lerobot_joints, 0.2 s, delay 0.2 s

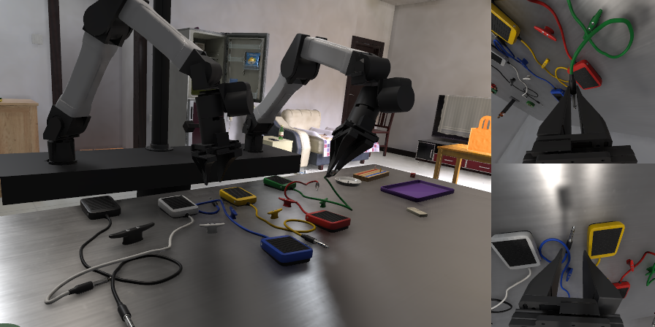R joints 40 27 98 44 90 47, 338 -19 860, 15 13 -98, 9 98 15, 32. L joints 4 47 57 67 59 -25, 515 193 907, 10 -53 -84, 55 73 -40, 10. Camera 1053 -434 1088, -80 57 -22, 56 82 7
{"right_j1.pos": 40.5, "right_j2.pos": 27.0, "right_j3.pos": 97.6, "right_j4.pos": 44.1, "right_j5.pos": 89.6, "right_j6.pos": 46.5, "right_grip.pos": 43, "left_j1.pos": 4.3, "left_j2.pos": 46.9, "left_j3.pos": 57.1, "left_j4.pos": 66.9, "left_j5.pos": 58.6, "left_j6.pos": -25.0, "left_grip.pos": 13}

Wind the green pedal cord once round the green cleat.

{"right_j1.pos": 40.5, "right_j2.pos": 27.0, "right_j3.pos": 97.6, "right_j4.pos": 44.1, "right_j5.pos": 89.6, "right_j6.pos": 46.5, "right_grip.pos": 43, "left_j1.pos": -3.5, "left_j2.pos": 46.2, "left_j3.pos": 71.2, "left_j4.pos": 57.9, "left_j5.pos": 53.0, "left_j6.pos": -21.8, "left_grip.pos": 0}
